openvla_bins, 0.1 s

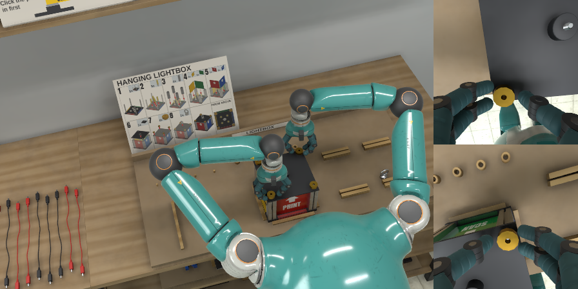R 271 16 1749, 8 62 78, 100 -6 -5, 28, tips 0 -23 146, 12 22 146, -12 22 147. L 172 152 1650, 8 62 78, 99 -11 -1, 29, tips 0 23 145, 12 -22 146, -12 -22 147. Base. Camera 1549, -8 -63 -77

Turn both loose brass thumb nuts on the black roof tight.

128 128 128 125 101 95 58 128 128 128 128 128 128 128 128 128 128 128 128 125 100 94 58 128 128 128 128 128 128 128 128 128 128 128 128
